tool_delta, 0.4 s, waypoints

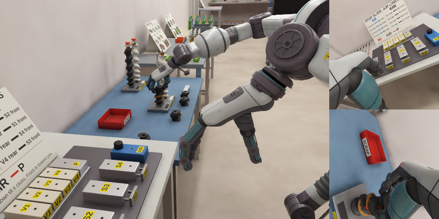R -57 534 1521, -15 87 48, -95 0 -30, 38, tips 22 26 153, 34 82 154, 9 87 155. L 108 335 505, 0 100 0, 100 0 0, 119, tips 22 14 152, 30 -130 154, 6 -130 154. Base. Camera 664, -1 40 92, 100 4 0

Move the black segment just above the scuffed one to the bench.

R421501364500500500486t500513498i499493498m500492498 L500500500 B500500500
